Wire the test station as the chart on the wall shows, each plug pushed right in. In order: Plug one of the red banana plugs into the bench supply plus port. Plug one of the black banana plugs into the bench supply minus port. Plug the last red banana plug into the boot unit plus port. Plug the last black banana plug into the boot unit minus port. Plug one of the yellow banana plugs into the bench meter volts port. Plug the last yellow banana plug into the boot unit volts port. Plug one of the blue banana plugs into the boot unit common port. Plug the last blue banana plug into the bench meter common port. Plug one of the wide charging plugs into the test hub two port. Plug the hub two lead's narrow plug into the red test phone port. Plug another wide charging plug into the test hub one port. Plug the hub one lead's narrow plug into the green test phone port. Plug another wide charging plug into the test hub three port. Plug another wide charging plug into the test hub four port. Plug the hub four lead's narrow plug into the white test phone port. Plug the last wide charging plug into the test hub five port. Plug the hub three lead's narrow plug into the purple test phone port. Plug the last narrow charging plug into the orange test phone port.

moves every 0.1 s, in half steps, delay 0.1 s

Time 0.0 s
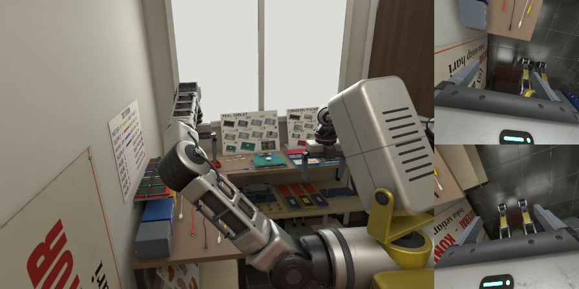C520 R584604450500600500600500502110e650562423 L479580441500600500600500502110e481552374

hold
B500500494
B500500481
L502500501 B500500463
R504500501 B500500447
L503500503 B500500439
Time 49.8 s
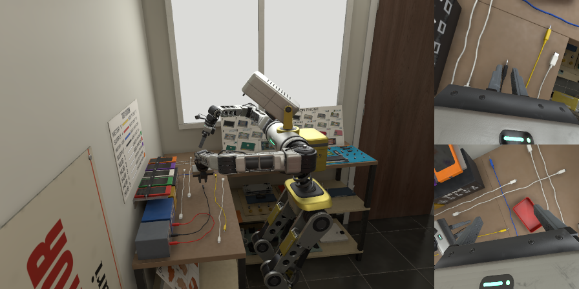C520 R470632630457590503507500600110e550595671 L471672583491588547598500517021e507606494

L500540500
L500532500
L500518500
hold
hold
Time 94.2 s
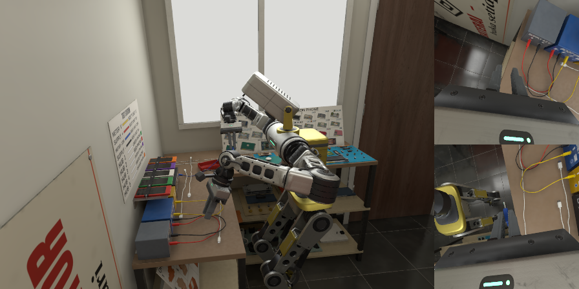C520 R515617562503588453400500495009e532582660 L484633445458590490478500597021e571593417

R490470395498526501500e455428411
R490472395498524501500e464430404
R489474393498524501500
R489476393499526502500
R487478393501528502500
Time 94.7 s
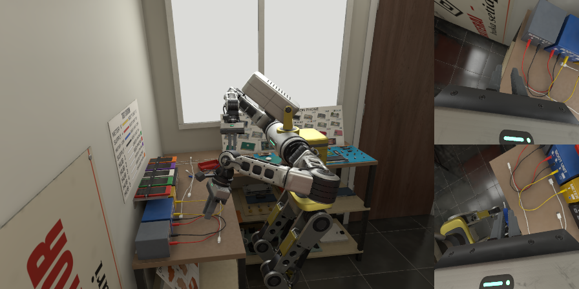C520 R513609534492588453402501518009e520562635 L484633445458590491478500597021e571593417

R484482394501530502500e504448386
R478488396498532501500e512456386
R469500403498536501500
R463512415499538502500
R458524433499538502500
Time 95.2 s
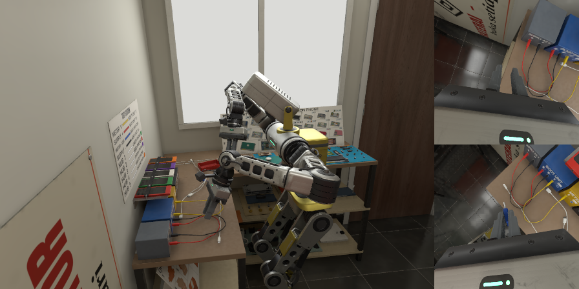C520 R508607506479588458411501546009e521550604 L484633445458590491478500597021e571593417

R452534451499540502500
R446548472499540502500e512502436
R442560488501538502500e510506447
R439570505500538500500e502512458
R436578517500538500500
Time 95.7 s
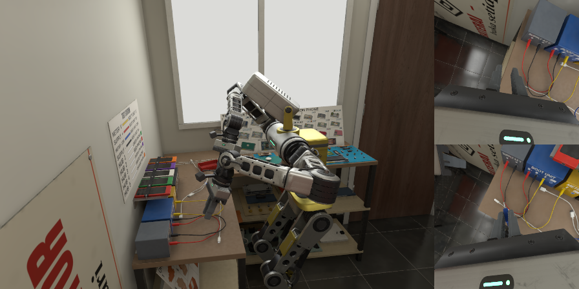C520 R495620497465588468432500574009e524550584 L484633445458590491478500597021e571593417

R438582529500536500500
R440584536501534502500
R441584542501534502500e462542492
R441586542501532502500e443562506
R440586543498532501500e439574512
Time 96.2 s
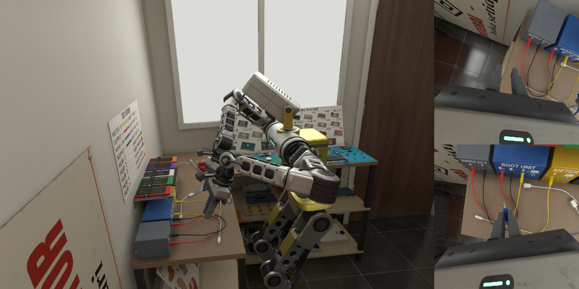C520 R479642505456588481460500592009e519558577 L484633445458590491478500597021e571593417

R441586540500532500500e444582514
R442580538500530500500e446592516
R439576534500528500500e458586512
R435566527501522502500e473572502
R433552520501516502500e479570500
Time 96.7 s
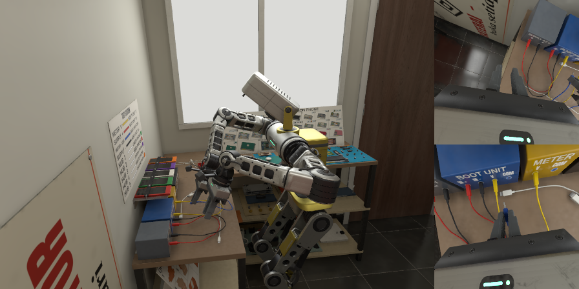C520 R463664515453588493486500599009e504580581 L484633445458590491478500597021e571593417

R440536507500510500500e485562500
R449522503e494540493
R471510500e498520492
hold
hold
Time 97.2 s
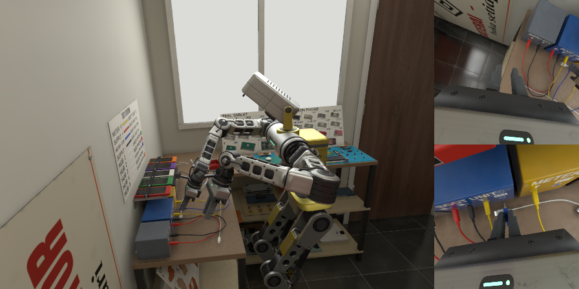C520 R450671517453588496493500600009e501593580 L484633445458590491478500597021e571593417

R500498500
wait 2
R493500498
R487502498
R486502496
R487500498
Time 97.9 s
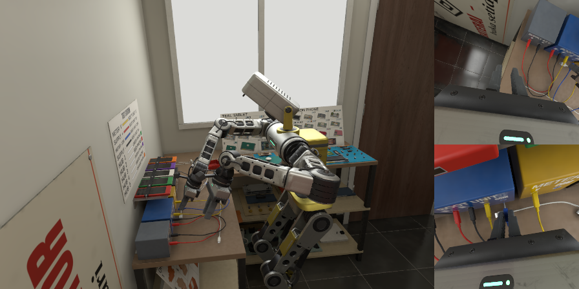C520 R449671517453588496493500600009e501594579 L484633445458590491478500597021e571593417

R483500499
R477498499499500502500
R470498496
R468498497
R470498498
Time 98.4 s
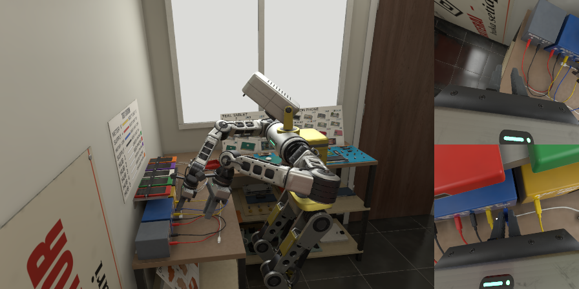C520 R445671516453588497493500600009e501597578 L484632445458590491478500597021e571593417

hold
R487498500
R494498500
R496498501
hold
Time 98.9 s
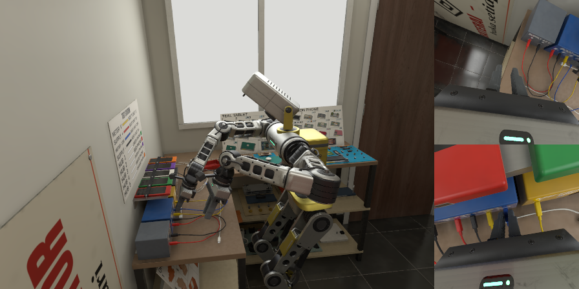C520 R444671516453588497493500600009e501597578 L484633445458590491478500597021e571593417

hold
R500500500500500500500
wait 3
R500500500500500500512
hold
hold
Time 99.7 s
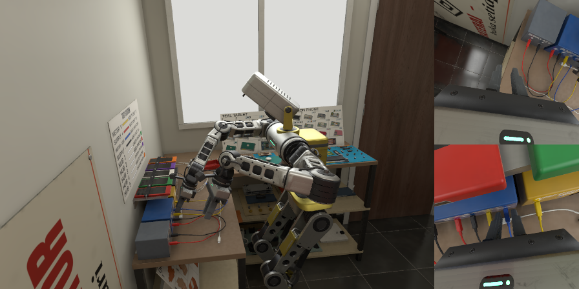C520 R444671516453588496493500600021e501597578 L484633445458590491478500597021e571593417

R511486501
R522468504501500502500
R531460520501510502500
R538466539500520500500
R539476555500530500500
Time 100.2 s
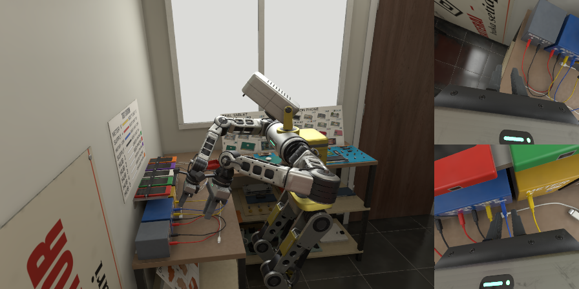C520 R450665519452588499497500600021e501592581 L484633445458590491478500597021e571593417

R536488567500534500500e503460532
R533494571499536498500
R533496571501538498500
R533496570502538499500
R533498570500536500500
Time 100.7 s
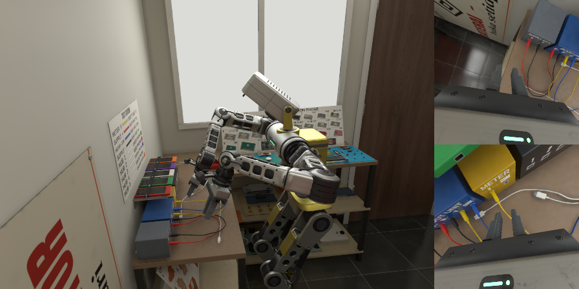C520 R459662537454588514529500596021e502582591 L484633445458590491478500597021e571593417

R533498570500536500500e505478532
R535498569502538499500e507478529
R537498568501538498500e505482532
R535498569499536498500e506484536
R533498570500536500500
